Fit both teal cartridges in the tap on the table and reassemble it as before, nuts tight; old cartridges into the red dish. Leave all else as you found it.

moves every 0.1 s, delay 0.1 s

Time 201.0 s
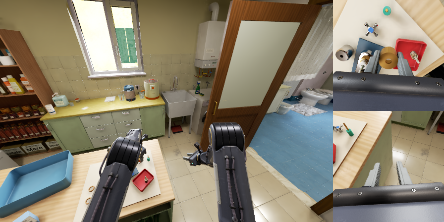C531 R532671384449564557575500566034e546563320 L453675379500600500578500437035e464575312

L534527500500517500500
L525535500501511500500
L517542500
L507538499500501499500
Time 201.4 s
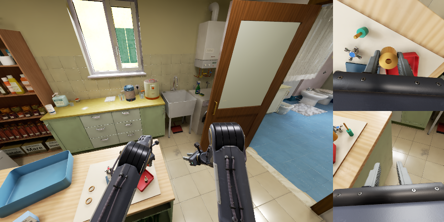C531 R532671384449564557575500566034e546563320 L466689379499600500564501423035e470583315

L502528499500500499500
L499518499
L499510499
L499504499
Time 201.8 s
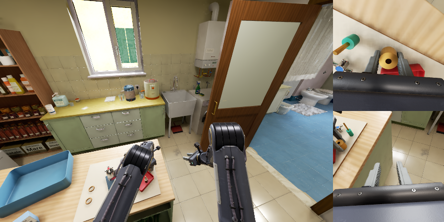C531 R532671384449564557575500566034e546563320 L467701380500600500564500423035e471592319

hold
hold
L499499499
hold
hold
hold
L500499499500500500514
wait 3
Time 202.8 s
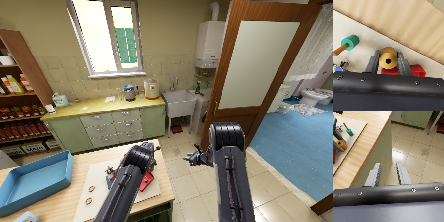C531 R532671384449564557575500566034e546563320 L467701380500600500564500423035e471592319

hold
hold
L499499499
L499489499
L498476499500500500485
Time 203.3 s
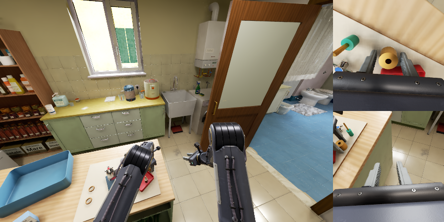C531 R532671384449564557575500566034e546563320 L467701380500600500564500423049e471592319

L488465498500499500500
L475461497500498500500
L464460498500497500500
L457464498500497500500
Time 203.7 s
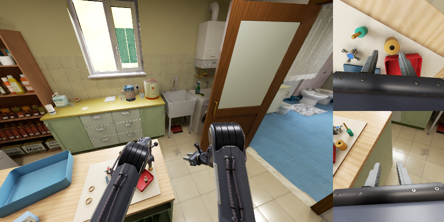C531 R532671384449564557575500566034e546563320 L462688379500600500565500424037e468583316

L455468497500497500500
L455468497500497500500
L455468497500496500500
L456470497500496500500
